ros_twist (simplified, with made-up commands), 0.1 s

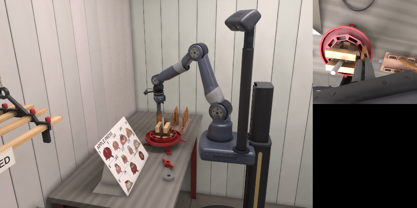R 470 -128 214, 0 -1 -100, 45 -89 1, 5. Base. Camera 20 1513 817, 26 -92 -31, -96 -26 -3

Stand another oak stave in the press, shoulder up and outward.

twist: {linear: {x: -0.014, y: 0.037, z: -0.010}, angular: {x: 0.00, y: -0.01, z: 0.32}}
gripper: {position: 0.000}
cmd_vel: {linear: {x: 0.000, y: 0.000}, angular: {z: 0.00}}
